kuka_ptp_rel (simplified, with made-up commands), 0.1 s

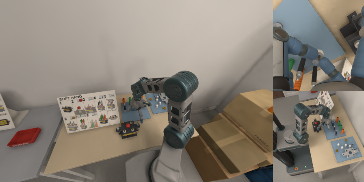R joints 37 -68 9 121 1 47 -70, 477 65 112, 4 1 -100, -18 98 1, 10, tips 0 -14 128, 107 0 151, 0 15 127, -107 0 151. Torso joints 588. Base. Camera 22 148 748, 74 -13 -67, -17 -99 0

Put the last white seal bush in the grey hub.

PTP_REL {A1 -1.85, A2 -1.58, A3 -1.54, A4 0.49, A5 0.27, A6 1.13, A7 3.19}
GRIP(0.0)
SET_index({index_x -2.9, index_y 0.0, index_z 1.3})
SET_ring({ring_x 2.9, ring_y 0.0, ring_z 1.3})
